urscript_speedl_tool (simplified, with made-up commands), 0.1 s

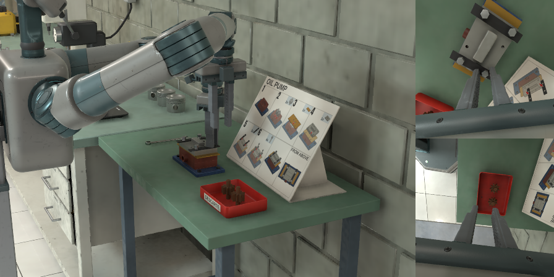R 34 513 1696, 0 100 0, 91 0 41, 30. L 12 665 1984, 0 100 0, 42 0 91, 21. Camera 756, 0 31 95, 100 0 0

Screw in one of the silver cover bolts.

right: speedl(in_tool([0.000, 0.000, 0.000, 0.00, 0.00, 0.00]), a=5)
right: rq_move(196)
left: speedl(in_tool([-0.001, 0.000, 0.004, 0.00, 0.00, -2.14]), a=5)
left: rq_move(213)
